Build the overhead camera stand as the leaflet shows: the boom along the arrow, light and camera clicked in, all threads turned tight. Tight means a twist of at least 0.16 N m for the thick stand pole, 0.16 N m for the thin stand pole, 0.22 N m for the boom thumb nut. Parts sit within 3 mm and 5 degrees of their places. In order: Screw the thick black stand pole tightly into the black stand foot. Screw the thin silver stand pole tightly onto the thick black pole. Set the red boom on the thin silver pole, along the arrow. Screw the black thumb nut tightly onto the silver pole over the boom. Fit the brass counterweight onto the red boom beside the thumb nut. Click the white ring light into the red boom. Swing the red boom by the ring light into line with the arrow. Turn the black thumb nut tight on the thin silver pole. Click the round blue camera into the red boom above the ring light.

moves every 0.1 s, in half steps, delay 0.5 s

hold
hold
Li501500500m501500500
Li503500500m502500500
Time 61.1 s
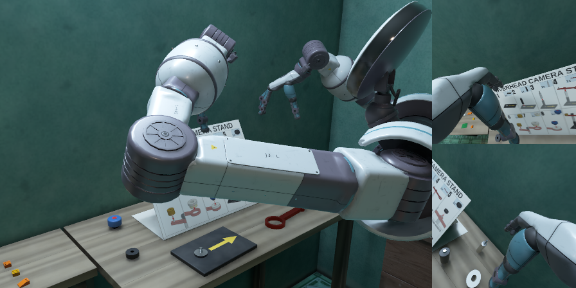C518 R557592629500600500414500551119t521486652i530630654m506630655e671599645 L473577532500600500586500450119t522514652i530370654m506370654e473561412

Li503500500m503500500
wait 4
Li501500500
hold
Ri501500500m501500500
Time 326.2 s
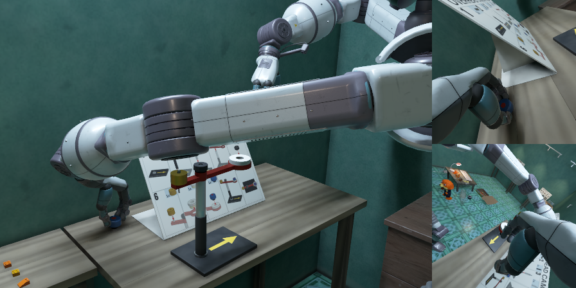C518 R533573546500600500458500409059t521518653i534598655m509598654e629493636 L420649526500600500450500414032t521471653i533419654m509418654e478554436

L490428420500506500500t501484497e500456428
L510422428500506500500t501483496e504450418
L530418438500506498500t502480495i499510497m500510496e508448414
L548416450500506498500t502478495i499511497m500511496e512444414
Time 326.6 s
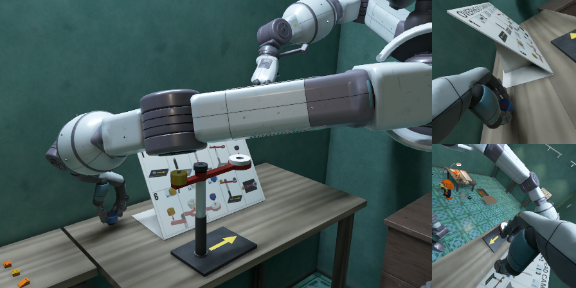C518 R533573546500600500458500409059t521518653i534598655m509598654e629493636 L418643522500600500449500414031t521470653i533420654m508418654e478551433

L562418464498506498500t502477494
R500500500 L574420474498506498500
L580424482500506498500
L586430490500506498500e524462434
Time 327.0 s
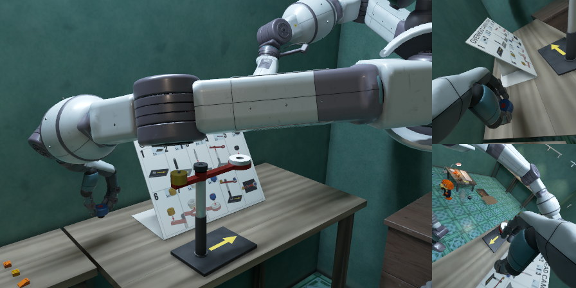C518 R533573546500600500458500409059t521518653i534598655m509598654e629493636 L417628506499600500446500416031t521470653i533420655m508419655e478542419

L588434496500506498500e520464448
L592438502500508498500e520468454
L594442504500508498500e518472462
L596444508500506498500
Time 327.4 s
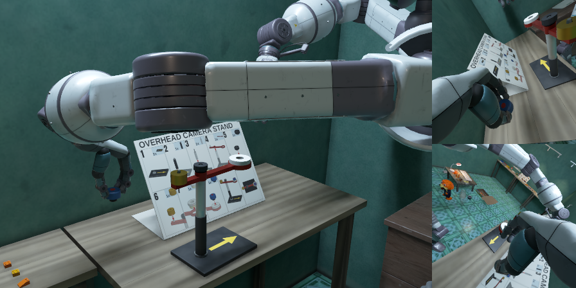C518 R533573546500600500458500409059t521518653i534598655m509598654e629493636 L430611499499600500443499418030t521470653i534421655m509419654e481531401

L598446510500506498500
L600452512500506496500
L598450514500508496500e512478480
L600454518500508498500e510474486
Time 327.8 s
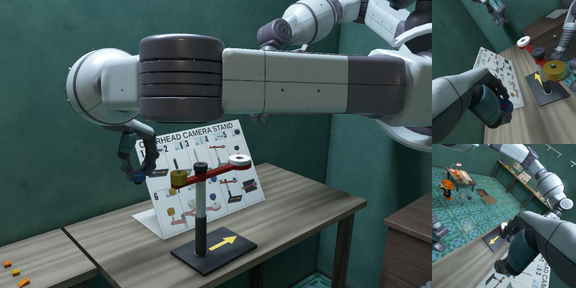C518 R533573546500600500458500409059t521518653i534598655m509598654e629493636 L448598498499600500439499421030t521470653i534421655m509419654e486524389

L602458520500506498500e508476490
L602460522500506498500e504482498
L602464522500506498500e500482502
L604472524500506498500e500482506
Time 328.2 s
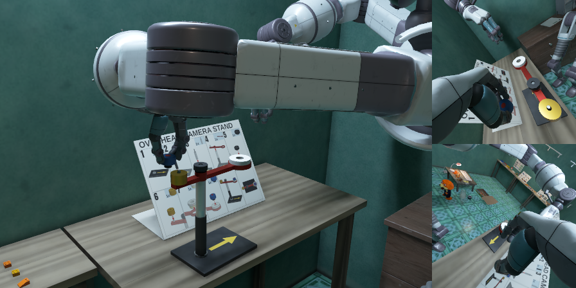C518 R533573546500600500458500409059t521518653i534598655m509598654e629493636 L468587500499600500435500424030t521470653i534421655m509419654e489520382

L604480526e498478514
L592496524500504498500
L572514518502504498500
L544528512
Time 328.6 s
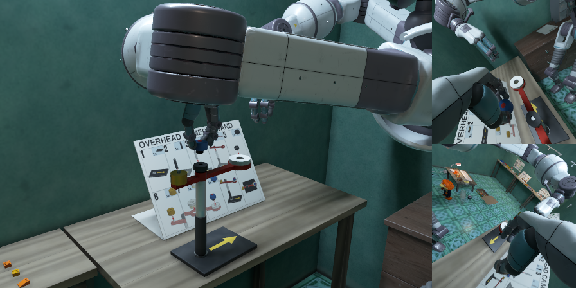C518 R533573546500600500458500409059t521518653i534598655m509598654e629493636 L489579504499600500432499427030t521470653i534421655m509419654e491515380

L518532504
L502526500
L498518500t501484497i498508498m500508497
L500512500
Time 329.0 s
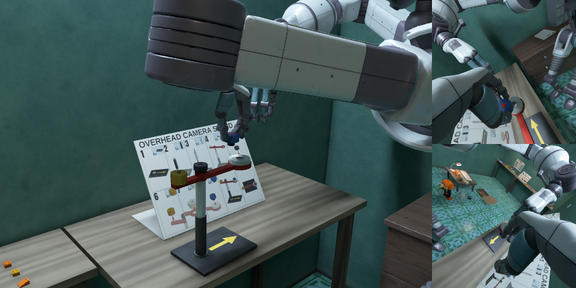C518 R533573546500600500458500409059t521518653i534598655m509598654e629493636 L509576509499600499430499429030t521470653i534421655m509419654e491511382

hold
L500504500
hold
hold
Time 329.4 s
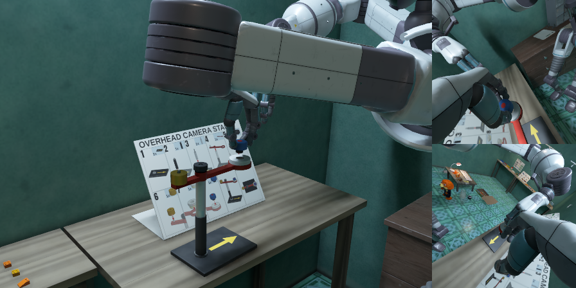C518 R533573546500600500458500409059t521518653i534598655m509598654e629493636 L513582510500600500429500429030t521470653i534421655m509419654e489513384

hold
hold
L502500504
L504502506
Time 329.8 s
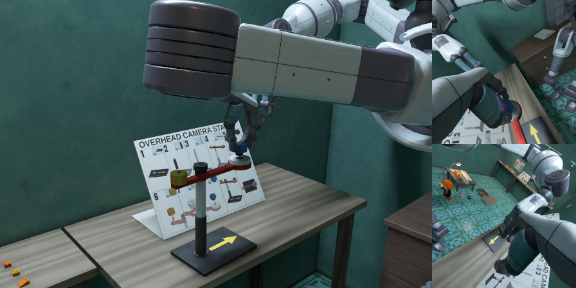C518 R533573546500600500458500409059t521518653i534598655m509598654e629493636 L513583510500600500429500429031t521471653i533421655m509419654e489514384

L504508504e498494508
L502512502
L500514500
L500514500
L500510500
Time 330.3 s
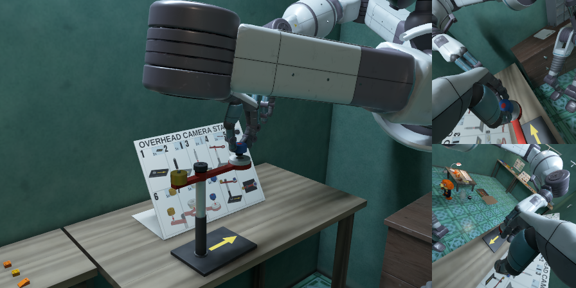C518 R533573546500600500458500409059t521518653i534598655m509598654e629493636 L513583510500600500429500429031t521471653i533421655m509419654e489514384

L500506500
hold
hold
L500500500
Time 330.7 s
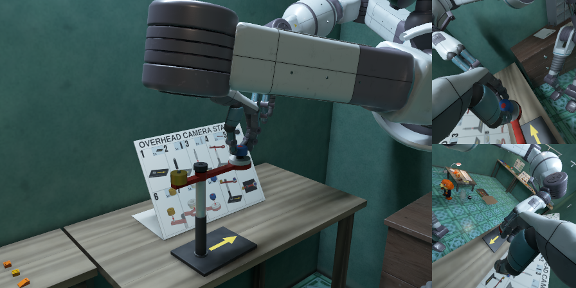C518 R533573546500600500458500409059t521518653i534598655m509598654e629493636 L513586511500600500429500429031t521471653i533421655m509419654e489514385

hold
Lt501480495i499509497m499510496
L500504500t502470491i498514495m499514494
L500506500t502476494i499511497m499511496
L500506500t501492499i499503499m500504499
Lt500501500i500499500m500499500
Lt500501500
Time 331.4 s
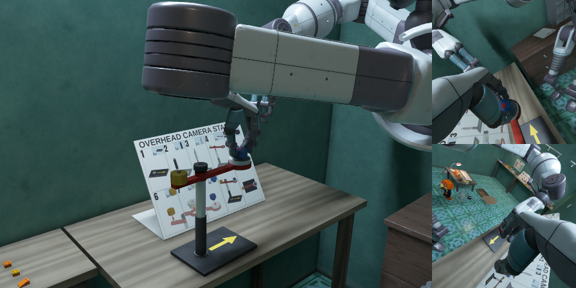C518 R533573546500600500458500409059t521518653i534598655m509598654e629493636 L513587511500600500429500429031t521471653i533421655m509419654e489514385

Lt500501500i500499500m500499500
Lt500501500i500499500m500499500
Lt500503500i500497500m501497500
Lt500506500i500491500m501492500
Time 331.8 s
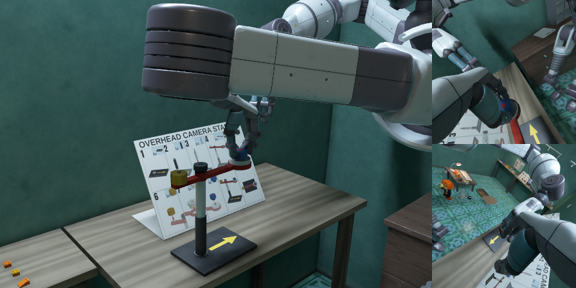C518 R533573546500600500458500409059t521518653i534598655m509598654e629493636 L513588511500600500429500429031t521471653i533420655m509419655e488515385

Lt500504500m500493500
Lt500501500
L500496500t500498500
L496480498t500497500
L494466496
L494474496t500499500
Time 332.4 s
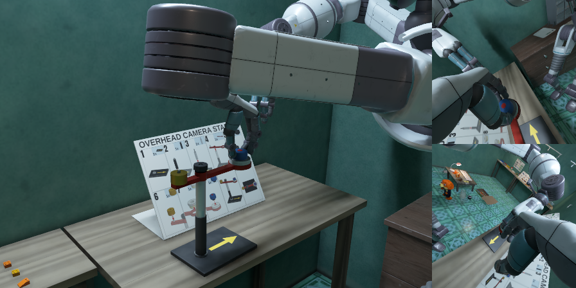C518 R533573546500600500458500409059t521518653i534598655m509598654e629493636 L513588511500600500429500429041t521475653i534415655m509414655e488515385

L498490496
hold
Lt500497500i500502500m500502500
Lt500494500i500505500m500505500
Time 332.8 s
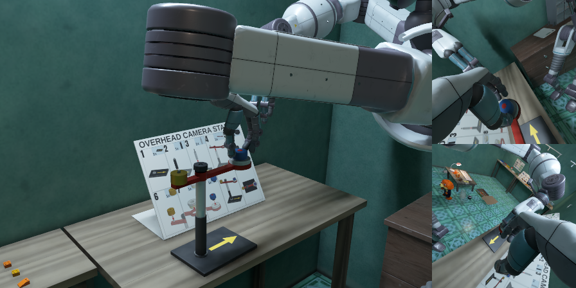C518 R533573546500600500458500409059t521518653i534598655m509598654e629493636 L513587511500600500429500429046t521476653i534410655m509409655e489515385

Li500505500m500505500
Lt500495500i500505500m500505500
Lt500495500i500505500m500505500
Lt500495500i500505500m500505500
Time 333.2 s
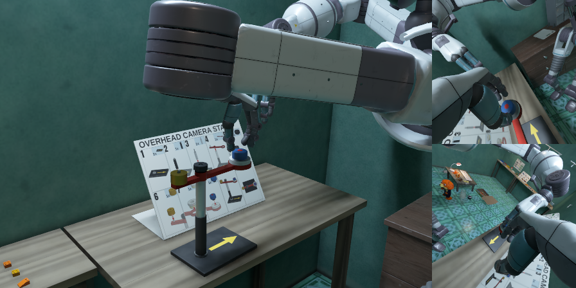C518 R533573546500600500458500409059t521518653i534598655m509598654e629493636 L512583510500600500429500429045t521475653i534410655m509409655e489514384

Lt500495500i500506500m500505500
Lt500495500i500506500m500505500
Lt500495500i500506500m500505500
Lt500495500i500506500m500505500
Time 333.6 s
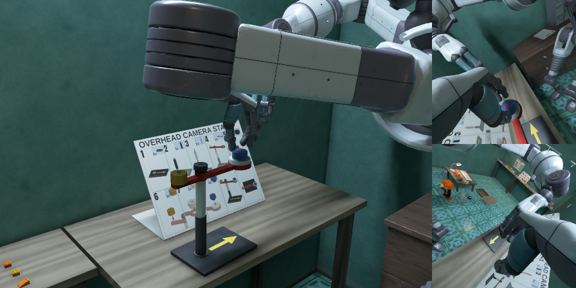C518 R533573546500600500458500409059t521518653i534598655m509598654e629493636 L512583510500600500429500429034t521469653i534415655m509415655e489514384

Lt500495500i500506500m500505500
Lt500495500m500505500
Lt500496499i500503499m500503499
Lt501488496i499506498m500506497
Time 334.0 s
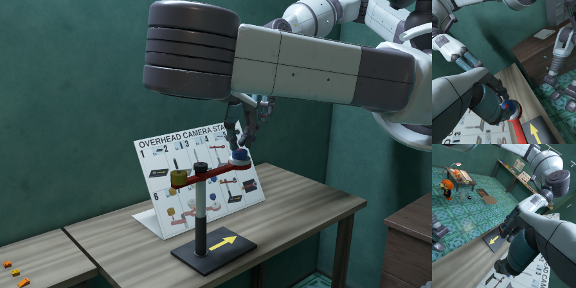C518 R533573546500600500458500409059t521518653i534598655m509598654e629493636 L512583510500600500429500429021t521463653i534422655m509421655e489514384

L500502500t500498500i500501500m500501500
L500506500t499502501i500498501
L500512500e498494504
L500514500e500494506
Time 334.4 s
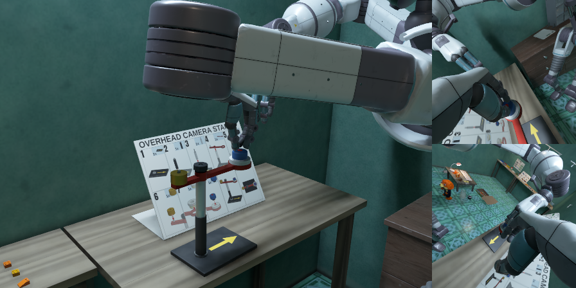C518 R533573546500600500458500409059t521518653i534598655m509598654e629493636 L512583510500600500429500429008t522457654i534429655m509427655e489514384

L500514500t500501500e500500504
L500518500e498506504
L498522500e496508504
Re498508502 L498524498e496510504
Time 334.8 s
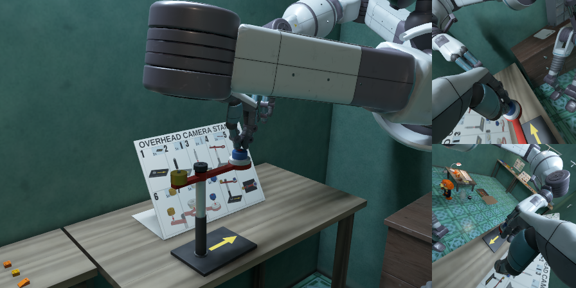C518 R533573546500600500458500409059t521518653i534598655m509598654e629493636 L512584510500600500429500429001t522452653i533432654m509430654e489514384

L496526498i501497500
Li501497501
Li501497501
L498524498i501497501m501499501
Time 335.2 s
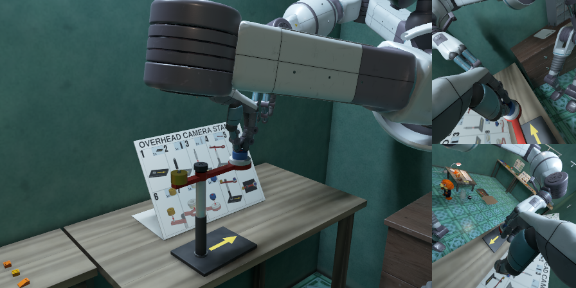C518 R534573546500600500458500409059t521518653i534598655m509598654e629493636 L512585510500600501429501429004t521455653i533432654m509430654e489513384

Lt501499500
Li501496501m500498501
L498528498m500498501
L498530498i501496502
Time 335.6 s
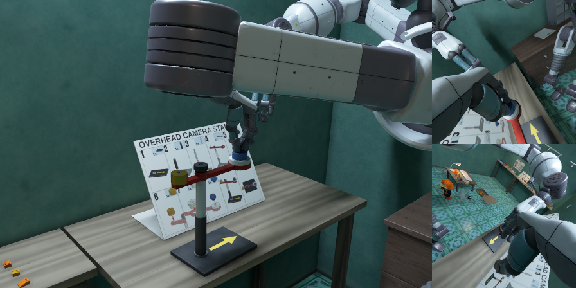C518 R534573546500600500458500409059t521518653i534598655m509598654e629494637 L512585510500600501429501429004t521455653i533431654m509430654e489514384

L498532498
L498534498
Li501495502
hold
Lt500499501m500498502
hold
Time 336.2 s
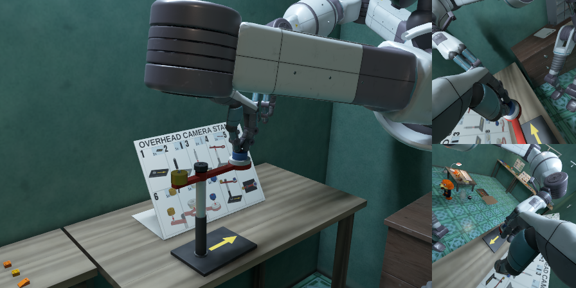C518 R534573546500600500458500409059t521518653i534598655m509598654e629494637 L512585510500600501429500429004t521454653i534431654m509430654e489514384

L498532498i501494503
L498524498
L500514500
L500504500t500500499i501493502
L502494502t500499499i502493502
L502494502t500503499i502489501m500495500
Lt500507500i500491499m500493499
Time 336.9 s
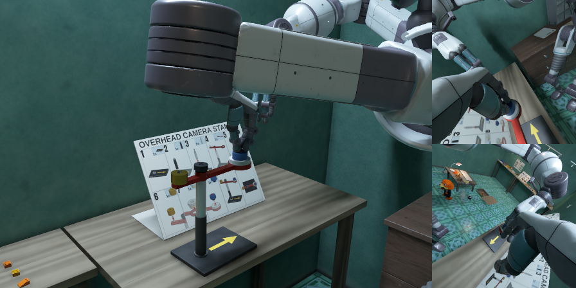C518 R534573546500600500458500409059t521518653i534598655m509598654e629494637 L512585510500600501429500429003t521454654i533431654m509430655e489514384

Lt500510500m500492499
L500500500t500511500i499494498m500491499
Lt500512500i499493499m500490500
Lt500512500i500491500m500490500
